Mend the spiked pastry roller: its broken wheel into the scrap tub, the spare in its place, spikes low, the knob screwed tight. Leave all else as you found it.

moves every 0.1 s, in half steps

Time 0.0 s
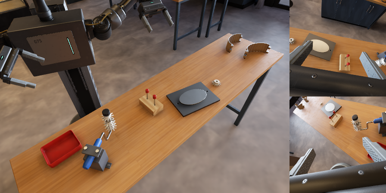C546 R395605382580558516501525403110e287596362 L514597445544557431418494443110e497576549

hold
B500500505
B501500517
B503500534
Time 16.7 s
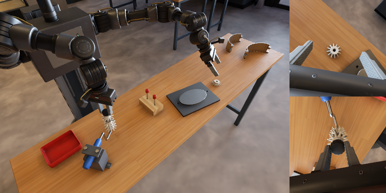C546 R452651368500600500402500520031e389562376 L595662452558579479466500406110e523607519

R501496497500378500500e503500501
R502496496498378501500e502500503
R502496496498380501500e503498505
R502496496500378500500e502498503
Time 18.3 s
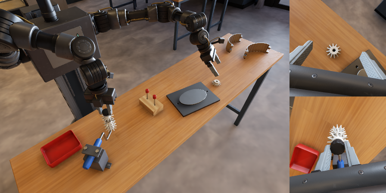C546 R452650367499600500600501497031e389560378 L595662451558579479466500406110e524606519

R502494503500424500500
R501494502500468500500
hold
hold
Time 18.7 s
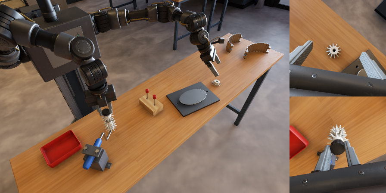C546 R452650367499600500595501531031e389558380 L595663451558579479466500406110e523606519

R498498501500500500500
hold
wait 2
R501498502499546498510
R501496502499592498500
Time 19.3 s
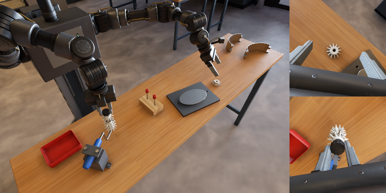C546 R452650368500600500599500514038e389559380 L595663452558579479466500406110e523606519

R501496502502620499500
R498498501502622499500
R500500500500622500500
R500500500500620500500
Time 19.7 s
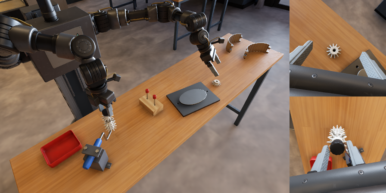C546 R452650368500600500577500436041e389563375 L595663452558579479466500406110e523606519

R500502500500620500500
R500500500500622500500
R500500500500620500500
R500500500500620500500e502512492
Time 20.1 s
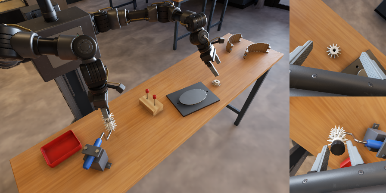C546 R452650368500600500506500400041e390568371 L595663452558579479466500406110e523606519

R497500499500622500500e502502499
R498500501500622500500e501500502
R498500501500622500500e500502500
R500500500500620500500e501498502
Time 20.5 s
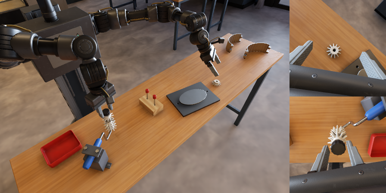C546 R452650368500600500430500428041e390569371 L595663452558579479466500406110e523607519

R499500498500620500500e502500499
R500500500500620500500e500500500
R500500500500622500500e500502500
R500500500500622500500e500502500
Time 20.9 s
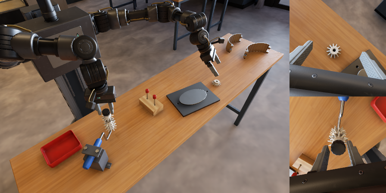C546 R452650368500600500400500502041e390569371 L595663452558579479466500406110e523606519

R498500501500622500500e500500500
R498502501500620500500e498498501
R500500500500620500500e500500500
R500500500500622500500e500500500
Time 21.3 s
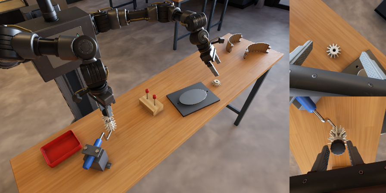C546 R452650368500600500434500575041e390569371 L595662452558579479466500406110e523606519

R500500500500620500500e498498501
R497502499500620500500e499502498
R500500500500622500500e499502498
R500498500500624500500e500500500
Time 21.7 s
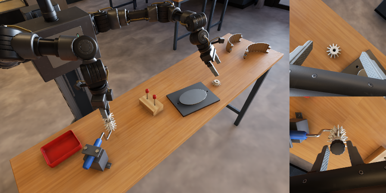C546 R452650368500600500510500600041e390569370 L595662452558579479466500406110e523606519

R500500500500622500500e500502500
R500500500500606500479
R500500500500528500500
R499500498500444500500
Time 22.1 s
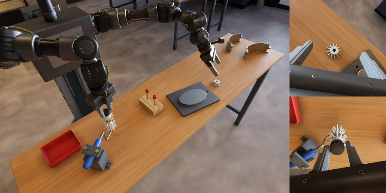C546 R452650367500600500552501586031e390570370 L595663452558579479466500406110e523607519

R498498501500392500500e494472516
R498498501500380500500
R498498501500378500500
R498498501500376500500
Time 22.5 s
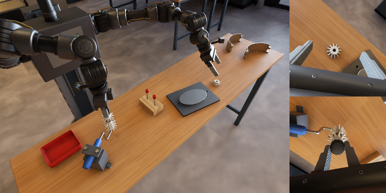C546 R452650368500600500474500597031e389565373 L595663452558579479466500406110e523606519

R499498498500376500500e499472524
R499498498500378500500e500480519
R499498498500380500500e501492509
R499498498500380500500e499496503
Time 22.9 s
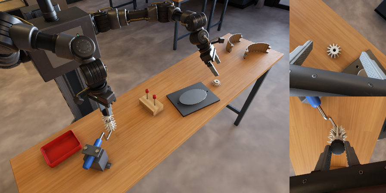C546 R452650368500600500411500546031e389562376 L595663452558579479466500406110e523607519

R501496497500378500500e502498503
R501496497500378500500e504500502
R501496497498378501500e502504499
R502496496498378501500e503502501
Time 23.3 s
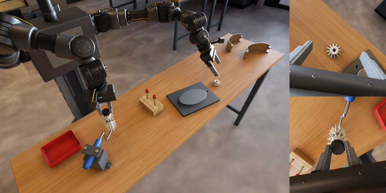C546 R451650368500600500406500465031e389562376 L595662452558579479466500406110e523607519

R502496496500378500500e502498503
R502496496500380500500e502496506
R503496498499380498500e501498502
R503496498499378498500e500500500
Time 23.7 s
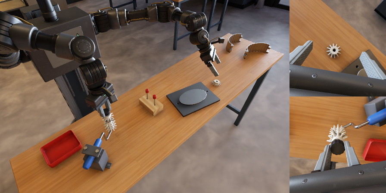C546 R451650368499600500462500408031e389562376 L595662452558579479466500406110e523607519

R503496498499376498500e501498502
R504496500499378498500e499498503
R504496500499378498500e498498501
R504496500501378497500e500498500
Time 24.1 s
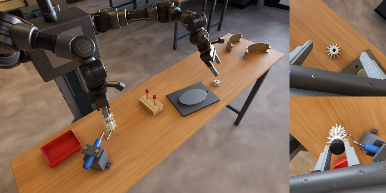C546 R451650368499600500542500409031e389562376 L595662452558579479466500406110e523607519

R504496500501378497500e500498500
R504496502501378497500e500498500 L500500500
R504494502500378500500e500500500
R504494502500376500500
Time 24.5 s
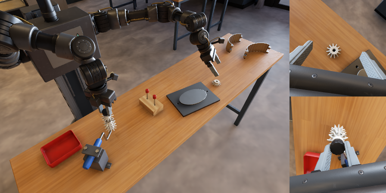C546 R451650367499600500595500470031e389561377 L595663451558579479466500406110e524606519

R504494502502378499500
R502494503502386499500
R502494503500422500500
hold
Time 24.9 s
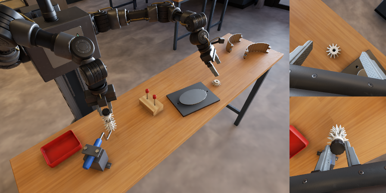C546 R452650367500600500594500533031e389558380 L595663451558579479466500406110e524606519

hold
hold
R498498501500500500500
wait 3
R498500501500500500500
hold
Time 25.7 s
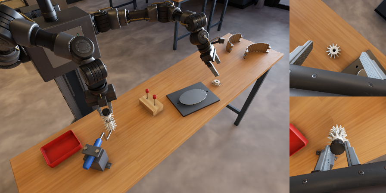C546 R452650367500600500594500535031e389558380 L595663452558579479466500406110e523606519

hold
hold
R501498502500548500510
R501496502500594500500
R501496502502620499500
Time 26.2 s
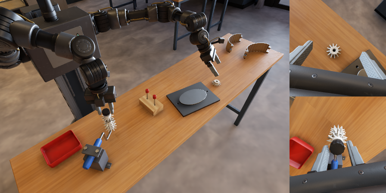C546 R452650368500600500600500496041e389560378 L595663452558579479466500406110e523606519

R500498500500622500500
R498500501500622500500
R498500501500622500500
R500500500500622500500
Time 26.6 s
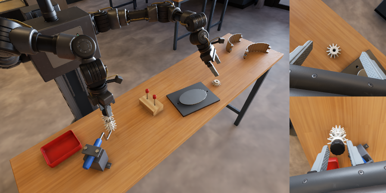C546 R452650368500600500564500423041e389564374 L595663452558579479466500406110e523606519

R500500500500620500500
R500500500498622501500
R500500500500624500500e502512492
R500500500500622500500e500500500
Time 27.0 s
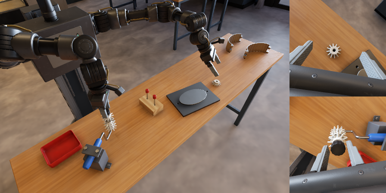C546 R452650368500600500487500401041e390569371 L595663451558579479466500406110e523606519

R497500499500622500500e500498500
R498500501500622500500e500500500
R500500500500622500500e500500500
R500500500500622500500e500500500
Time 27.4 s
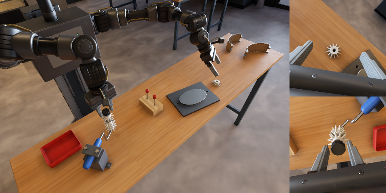C546 R452650368500600500418500443041e390568371 L595662452558579479466500406110e523606519

R500500500500622500500e500500500
R498500501500622500500e500500500
R497500499500622500500e500500500
R500500500500620500500e500500500
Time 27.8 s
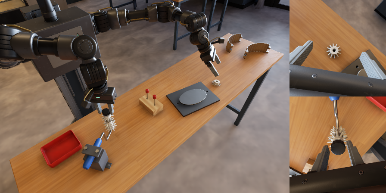C546 R452650368500600500402500522041e390568371 L595663452558579479466500406110e523606519

R500500500500620500500e501498502
R500500500500622500500e501500502
R498500501500622500500e500502500
R500500500500622500500e500500500
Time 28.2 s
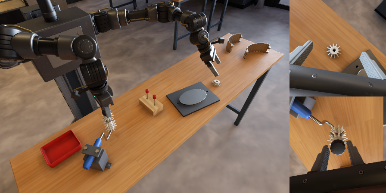C546 R452650368500600500449500586041e390569371 L595663452558579479466500406110e523607519

R499500498500622500500e502500499
R499500498500624500500e502500499
R498500501500622500500e500500500
R500500500500622500500e499504498
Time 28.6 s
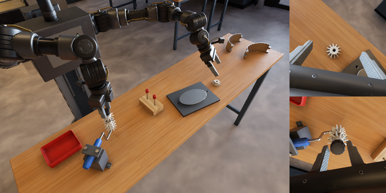C546 R452650368500600500529500596041e390568371 L595663452558579479466500406110e524606519

R500500500500608500479
R500500500500530500500
R500500500500444500500
R498498501500390500500e495476515
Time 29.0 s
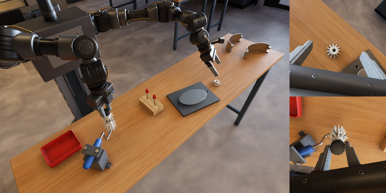C546 R452650368500600500536500593031e390569370 L595662451558579479466500406110e523606519

R498498501500378500500
R500498500500378500500
R500498500500378500500e497472521
R499498498500376500500
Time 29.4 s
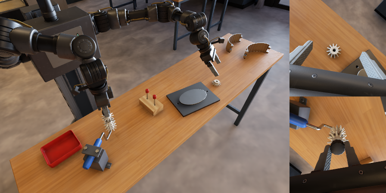C546 R452650368500600500455500589031e389564374 L595662452558579479466500406110e523606519

R499498498500376500500
R499498498500378500500e500488512
R499498498500378500500e502494506
R501498497500380500500e501500502
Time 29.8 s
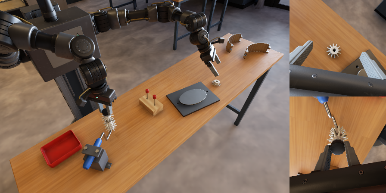C546 R452650368500600500404500527031e389561376 L595662452558579479466500406110e523606519

R501498497500378500500e503502501
R501498497500378500500e503504498
R501496497498378501500e503502501
R502496496498378501500e504500502
